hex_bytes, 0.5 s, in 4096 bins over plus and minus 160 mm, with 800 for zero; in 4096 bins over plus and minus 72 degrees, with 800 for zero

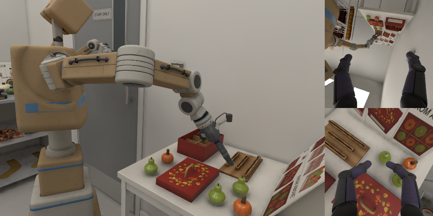R 244 338 664, 60 80 -5, -6 -1 -100, 34, tips 0 -26 146, 0 25 147. L -252 84 1296, 57 35 -74, 70 26 66, 126, tips 0 75 146, 0 -74 147. Base. Camera 450, 1 25 97, 100 -5 0

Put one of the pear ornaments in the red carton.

93D91797480C821813BAA800800800800800800800800800800800800000800800800800800800800800800
